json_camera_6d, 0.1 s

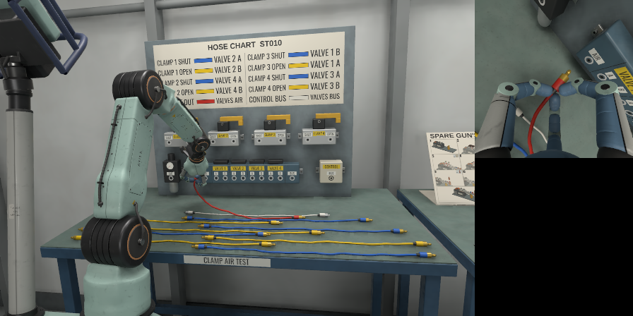R -172 95 1358, -13 64 76, 97 -7 22, 10, tips 0 -11 132, 15 8 130, -8 6 132. Base. Camera 463, -4 -98 -19
{"arm": {"position": [-0.172, 0.095, 1.358], "rotation": [-0.197, -0.766, 0.613, 0.972, -0.072, 0.222], "gripper": 0.010, "thumb": [0.000, -0.011, 0.132], "index": [0.015, 0.008, 0.130], "middle": [-0.008, 0.006, 0.132]}, "base": [0.000, 0.000, 0.000]}

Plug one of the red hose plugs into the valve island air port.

{"arm": {"position": [-0.159, 0.105, 1.376], "rotation": [-0.146, -0.768, 0.624, 0.985, -0.053, 0.165], "gripper": 0.000, "thumb": [0.000, -0.009, 0.130], "index": [0.014, 0.008, 0.129], "middle": [-0.003, 0.002, 0.129]}, "base": [0.000, 0.000, 0.000]}
